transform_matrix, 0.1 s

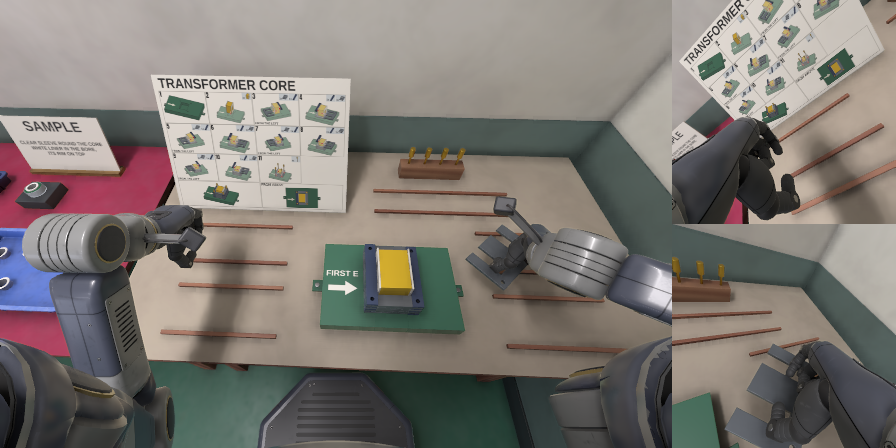R 377 -336 86, 16 16 -98, 65 -76 -2, 23, tips 17 20 108, 17 72 108, 7 45 63, -10 43 56, -22 42 51. L 382 269 114, 0 1 -100, -100 0 0, 16, tips 17 -25 106, 17 -69 107, 6 -43 74, -10 -40 66, -21 -39 60. Base. Head 0 55. Camera 104 -1 591, 57 0 -82, 0 -100 0
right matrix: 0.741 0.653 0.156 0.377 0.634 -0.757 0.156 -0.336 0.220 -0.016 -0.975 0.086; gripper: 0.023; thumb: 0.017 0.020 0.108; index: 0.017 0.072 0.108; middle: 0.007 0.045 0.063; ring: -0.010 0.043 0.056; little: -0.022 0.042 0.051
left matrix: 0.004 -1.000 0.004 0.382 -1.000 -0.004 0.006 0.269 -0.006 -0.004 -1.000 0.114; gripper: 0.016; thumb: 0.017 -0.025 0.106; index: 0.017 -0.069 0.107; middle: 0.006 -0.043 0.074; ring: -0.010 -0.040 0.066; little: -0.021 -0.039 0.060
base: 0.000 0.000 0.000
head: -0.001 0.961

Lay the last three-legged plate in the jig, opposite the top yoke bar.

right matrix: 0.630 0.766 0.129 0.371 0.745 -0.643 0.178 -0.312 0.220 -0.016 -0.975 0.088; gripper: 0.008; thumb: 0.019 0.040 0.100; index: 0.020 0.054 0.100; ring: -0.010 0.043 0.055; little: -0.021 0.042 0.051
left matrix: 0.004 -1.000 0.006 0.382 -1.000 -0.004 0.007 0.269 -0.007 -0.006 -1.000 0.114
